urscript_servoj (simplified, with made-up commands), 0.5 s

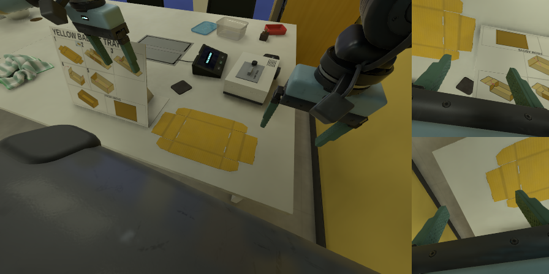R joints 136 27 -85 111 -74 96 -92, 426 -75 989, 0 0 -100, 3 100 0, 104. L joints 155 70 -105 107 106 -103 38, 451 394 1015, 0 0 -100, -1 100 0, 87. Torso joints 342. Camera 199 27 1228, 49 21 -85, 40 -92 0
right: servoj([2.3747, 0.4694, -1.4765, 1.9397, -1.2829, 1.6808, -1.6106])
right: rq_move(14)
left: servoj([2.7107, 1.2154, -1.8304, 1.8710, 1.8513, -1.7944, 0.6655])
left: rq_move(52)
set_torso([0.342])

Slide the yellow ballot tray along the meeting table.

right: servoj([2.3698, 0.4422, -1.5358, 1.9114, -1.2907, 1.5990, -1.1355])
right: rq_move(49)
left: servoj([2.5314, 1.1713, -1.8818, 2.2233, 1.7597, -1.5602, 1.0815])
left: rq_move(142)
set_torso([0.341])
